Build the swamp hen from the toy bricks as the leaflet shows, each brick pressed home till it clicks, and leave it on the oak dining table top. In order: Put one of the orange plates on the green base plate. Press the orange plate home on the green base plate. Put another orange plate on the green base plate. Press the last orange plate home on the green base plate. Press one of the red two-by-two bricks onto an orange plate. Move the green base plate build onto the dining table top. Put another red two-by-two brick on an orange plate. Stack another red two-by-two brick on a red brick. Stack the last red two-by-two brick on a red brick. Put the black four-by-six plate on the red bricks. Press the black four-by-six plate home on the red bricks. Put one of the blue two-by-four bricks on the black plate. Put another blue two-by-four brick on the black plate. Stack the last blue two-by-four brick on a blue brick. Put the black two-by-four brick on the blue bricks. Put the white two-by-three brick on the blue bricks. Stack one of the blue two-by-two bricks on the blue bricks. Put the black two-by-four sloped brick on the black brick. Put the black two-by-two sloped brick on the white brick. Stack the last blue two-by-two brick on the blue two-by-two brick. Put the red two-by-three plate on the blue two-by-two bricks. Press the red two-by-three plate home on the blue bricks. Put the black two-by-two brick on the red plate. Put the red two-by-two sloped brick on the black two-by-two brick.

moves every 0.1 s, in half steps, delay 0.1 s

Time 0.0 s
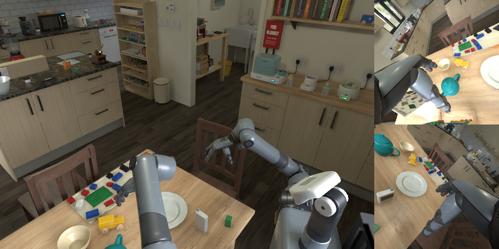C531 R541698494500600499404500529096t517487622i529606624m506607625r482607621e633705473 L459675408500600500596499472096t517513622i529394623m506393625r482393621e499644315

hold
R494500492500494500500 L501500489
R481500480500488500500 L504500473500498500500
R462498464500476500500 L505500449500496500500
R448498447500466500500 L507500427500496500500
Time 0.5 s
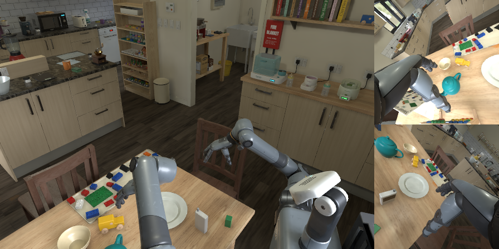C531 R538698491500600499403500523096t517487622i529606624m506607625r482607621e632705474 L460675404500600500596500473096t517513622i529394623m506393625r482393621e499644312

R436498436500458500500 L507500411500494500500
R428498429500452500500 L509498401500494500500
R426498426500450500500 L509498399499494498500
R426498426500450500500 L510500396499494498500
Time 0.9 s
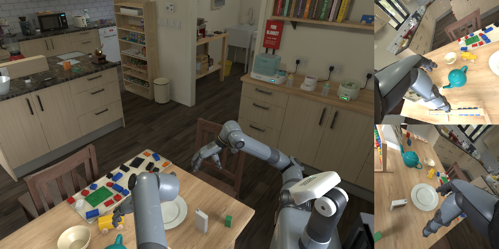C531 R524698477501600500401501490096t517487622i529606623m506607625r482607621e624698479 L461675385500600500597500477096t517513622i529394623m506393625r482393621e500644295

R425500425498450501500 L510500396499494498500
R425500425498450501500 L510500396499492498500
R431498432500454503500 L509498407500494500500
R443496446500462503500 L509500420500496500500
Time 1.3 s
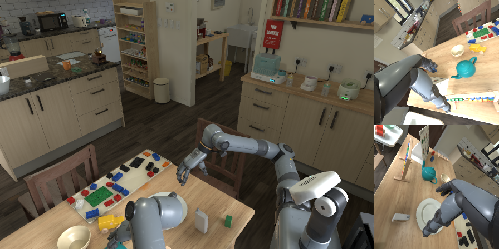C531 R506698460501600500413501451096t517487622i529606623m506607625r482607621e608678484 L464675360500600500598500482096t517513622i529394623m506393625r482393621e509647271

R448498452497466503500e418516508 L508500428499496498500
R441498448497462503500e394552504 L507498421499494498500
R429500437498454501500e374550493 L507500408499494498500
R424496428501452502500 L507500398499494498500
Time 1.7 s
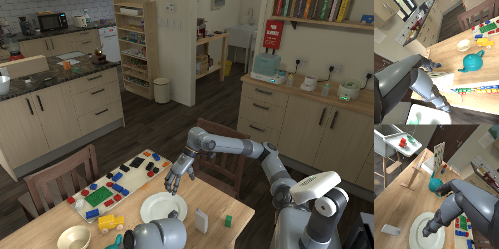C531 R495698450501600499428500431096t517487622i529606623m506607625r482607621e594682485 L465675346500600500599500486096t517513622i529394623m506393625r482393621e516649261

R423494423501452502500 L508500394500492500500
R425496425501450502500 L511500395500492500500
R426498429500450503500 L512498399499494498500
R429498434498454501500 L511498400499494498500
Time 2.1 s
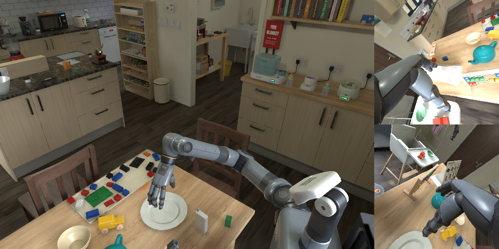C531 R478697433501600500459501409096t517487622i529606623m506607625r482607621e565688478 L468675323500600500600500491096t517513622i529394623m506393625r482393621e533651247

R436498439498460501500 L509500399500494500500
R452498451501468502500 L509500404500494500500e577516477
R470498467501478502500 L509500414500494500500
R484500484498488501500 L509498435
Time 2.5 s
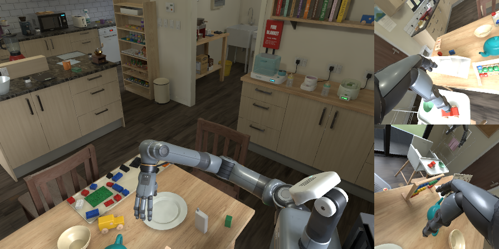C531 R465697421501600500486501401096t517487622i529606623m506607625r482607621e545685465 L470675301500600500600500495096t517513622i529394623m506393625r482393621e552654240

R495500497 L507498458499496498500
L502498480
L499500493
hold
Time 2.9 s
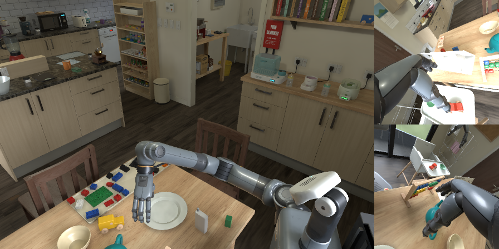C531 R464697420500600500489500401096t517487622i529606623m506607625r482607621e542685462 L471675293500600500600500497096t517513622i529394623m506393625r482393621e560656239

hold
hold
R501492502e501488502 L501492502e499494498
R498480501e501476502 L500480500e500482500
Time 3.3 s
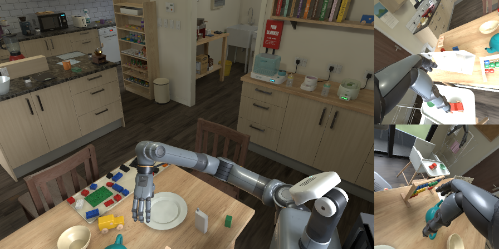C531 R464697420500600500489500401096t517487622i529606623m506607625r482607621e542685462 L471675293501600500600499497096t517513622i529394623m506393625r482393621e560656239

R500468500e500466500 L500468500e500470500
R502468499e500468500 L502468499e500468500
R500476500e501476502 L501476502e502474499
hold
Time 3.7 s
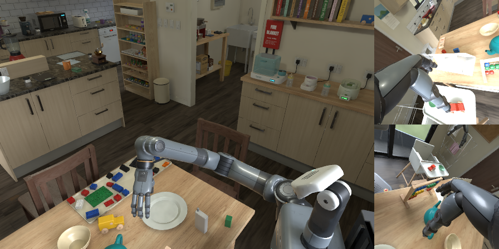C531 R464690420500600500489500401096t517487622i529606623m506607625r482607621e542678462 L471669293500600500600500497096t517513622i529394623m506393625r482393621e560650239

hold
R500502500
hold
hold
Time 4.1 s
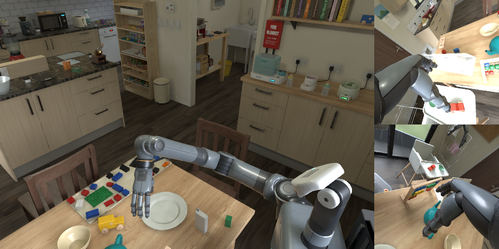C531 R464690420500600500489500401096t517487622i529606623m506607625r482607621e542677462 L470668293501600500600499497096t517513622i529394623m506393625r482393621e560649239

B500500499
B500500495
B500500489
L500500500 B500500481
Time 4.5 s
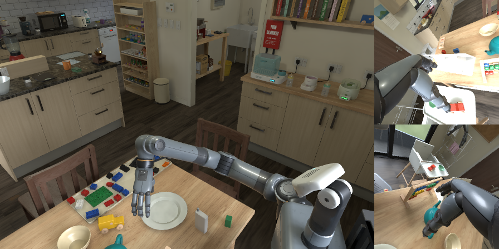C531 R464690421500600500488500401096t517487622i529606623m506607625r482607621e542677462 L470668294500600500600500497096t517513622i529394623m506393625r482393621e559649239

B500500474
R503500503 L500500503 B500500468
B500500463
B500500458
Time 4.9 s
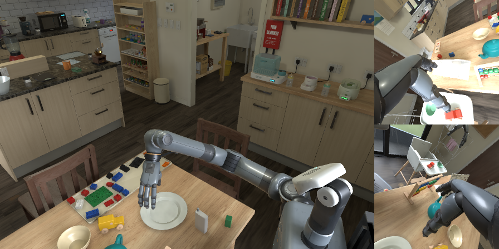C531 R471690432500600500480500402096t517487622i529606623m506607625r482607621e550677466 L466668305500600500599500489096t517513622i529394623m506393625r482393621e551649242

B500500454
L501498502 B500500448
R501500502 B500500443
B500500438
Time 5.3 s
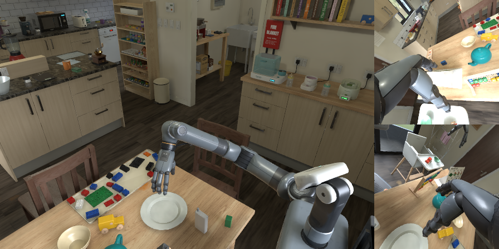C531 R483690450500600500466500406096t517487622i529606623m506607625r482607621e566677472 L460668325501600500597500474096t517513622i529394623m506393625r482393621e536649250

L500500503 B500500434
R501498502 B500500430
B500500426
B500500423
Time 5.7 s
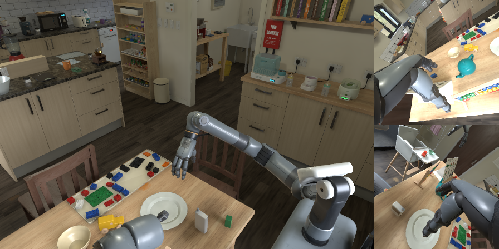C531 R505690472500600499448500415096t517487622i529606623m506607625r482607621e590677477 L457668355501600500589499455096t517513622i529394623m506393625r482393621e517649265

R503500500500502500500 B500500420
B500500418
L503498500501502502500 B500500416
B500500415
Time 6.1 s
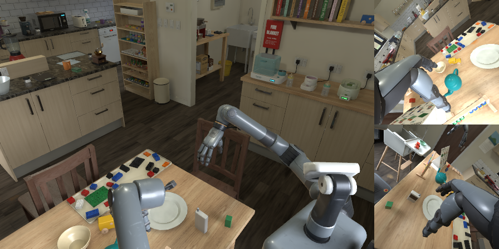C531 R537690492500600499428500430096t517487622i529606623m506607625r482607621e620677476 L461668389500600500576500435096t517513622i529394623m506393625r482393621e498649287

B500500414
B500500414
B500500414
B500500414
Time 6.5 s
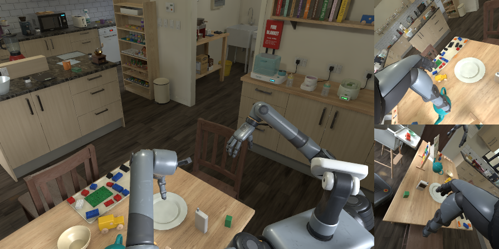C531 R574690503500600499413500451096t517487622i529606623m506607625r482607621e650678467 L475668423500600500556500417096t517513622i529394623m506393625r482393621e485649315

B500500415
B500500416
B500500418
B500500421
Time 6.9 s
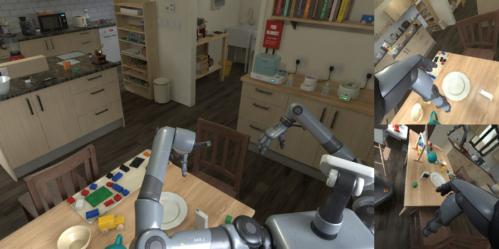C531 R612690505500600499403500474096t517487622i529606623m506607625r482607621e677678451 L497668453500600500534500406096t517513622i529394623m506393625r482393621e479649345

B500500424
B500500428
B500500431
L499500498 B500500435
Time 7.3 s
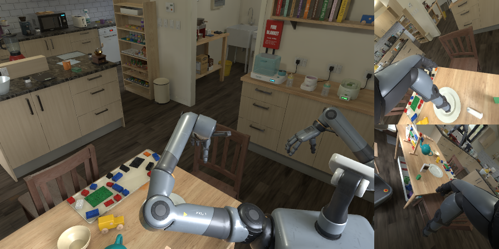C531 R646690499500600500400499497096t517487622i529606623m506607625r482607621e698678430 L522668473500600500512500401096t517513622i529394623m506393625r482393621e480649374

B500500440
R498500501 B500500445
B500500450
B500500455
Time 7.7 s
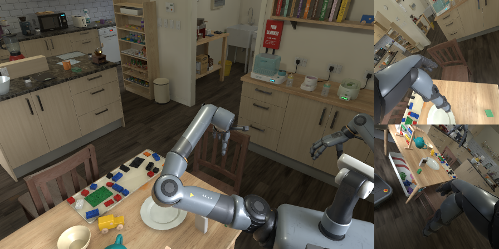C531 R671690489499600500401499515096t517487622i529606623m506607625r482607621e710678411 L544668486500600500494500400096t517513622i529394623m506393625r482393621e486649395

B500500460
B500500466
R497498500 L497500500 B500500472
B500500479
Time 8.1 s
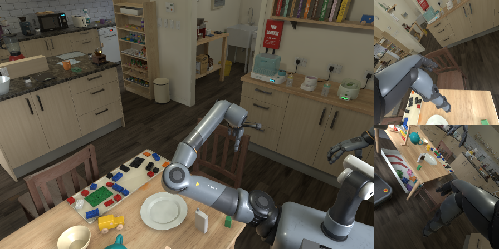C531 R686690479499600500403499526096t517487622i529606623m506607625r482607621e716677397 L560668491500600500483500402096t517513622i529394623m506393625r482393621e492649409

L497500500500498500500 B500500485
R497500500 L497500500 B500500491
hold
R498500501500498500500 B503500499
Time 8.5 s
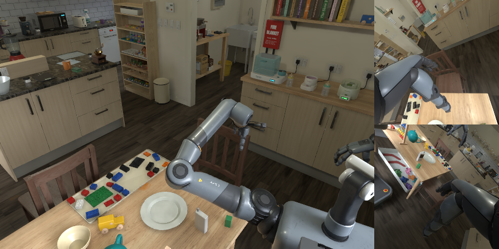C531 R691690476499600500405500530096t517487622i529606623m506607625r482607621e718677392 L565668493500600500479500402096t517513622i529394623m506393625r482393621e495649414

B509500499
B515500499
B520500498
B525500498
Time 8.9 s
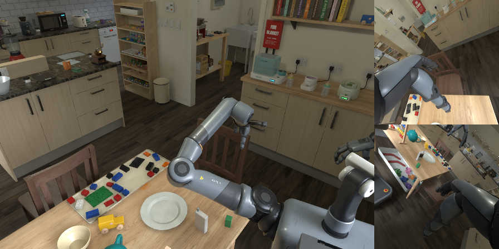C531 R693690480500600500404500529096t517487622i529606623m506607625r482607621e720677395 L567668497500600500479500402096t517513622i529394623m506393625r482393621e497649418

R503502500 B531500497
L500500500 B536500497
B541500496
B546500495
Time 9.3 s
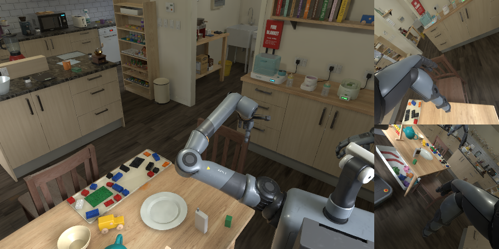C531 R700690491500600500405500530096t517487622i529606623m506607625r482607621e726677405 L574668509500600500478500402096t517513622i529394623m506393625r482393621e503649430

B550500495
B554499495
B558499494
B562499495
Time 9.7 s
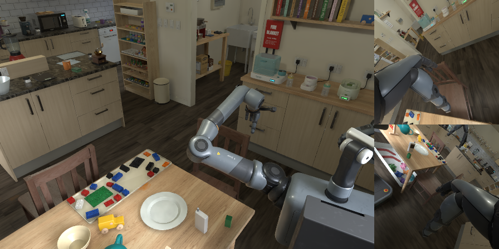C531 R713690510500600500405500532096t517487622i529606623m506607625r482607621e736677422 L587668530500600500477500403096t517513622i529394623m506393625r482393621e514649450

B564500497
B567500496
B569500494
B571499492
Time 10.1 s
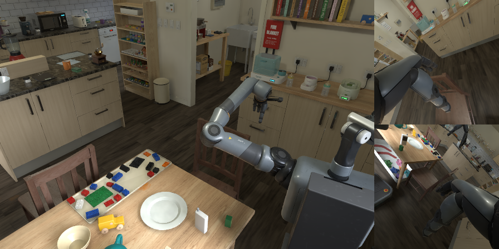C531 R728690533500600500406500533096t517487622i529606623m506607625r482607621e750677445 L603668555500600500475500403096t517513622i529394623m506393625r482393621e528649476

B573499492
B574499494
B574500496
B574500495
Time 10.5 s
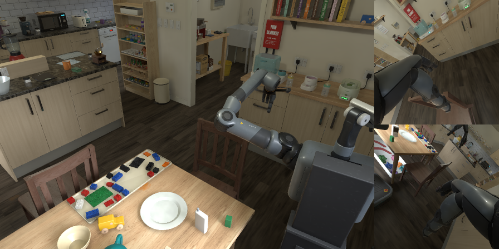C531 R747690559499600500406499535096t517487622i529606623m506607625r482607621e767677470 L623668583500600500473500404096t517513622i529394623m506393625r482393621e546649506

B573499493
B572499492
B571499494
B570500496
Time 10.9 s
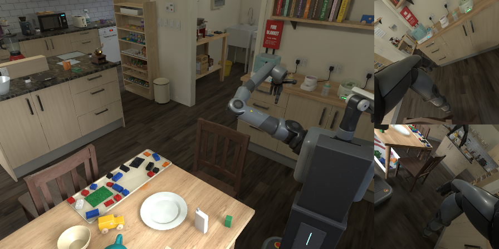C531 R766690584499600500407500537096t517487622i529606623m506607625r482607621e784677495 L642668611500600500471500404096t517513622i529394623m506393625r482393621e564649536

B568500495
B565500494
B562499493
B559499494
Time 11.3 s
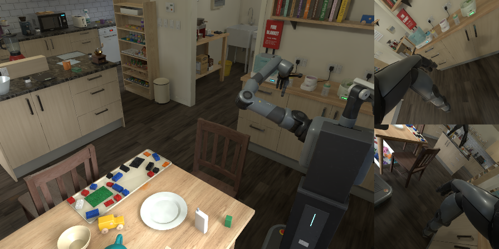C531 R783691607499600500408500538096t517487622i529606623m506607625r482607621e800677518 L659669637500600500470500405096t517513622i529394623m506393625r482393621e580649562

B555500496
B551500498
B546500497
B542500495
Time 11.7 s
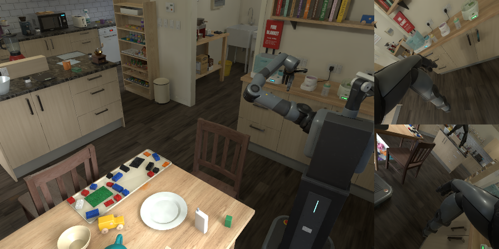C531 R798691626499600500408499540096t517487622i529606623m506607625r482607621e814677537 L675669657500600500468500405096t517513622i529394623m506393625r482393621e595649584

B537500496
B532500496
B526500497
B521500498
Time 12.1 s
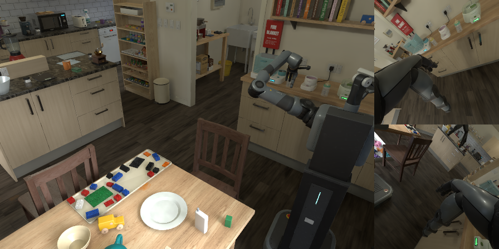C531 R808691637499600500409499541096t517487622i529606623m506607625r482607621e823677549 L685669670500600500467500405096t517513622i529394623m506393625r482393621e605649599

B515500499
B510500499
hold
B503500504
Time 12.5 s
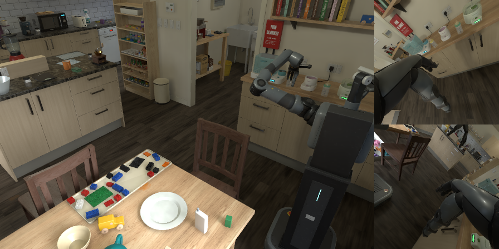C531 R811691642499600500409500541096t517487622i529606623m506607625r482607621e827677554 L688669675500600500467500406096t517513622i529394623m506393625r482393621e609649605

B506500512
B512500523
R499502506499500498500 L499502506 B517500533
B522501542
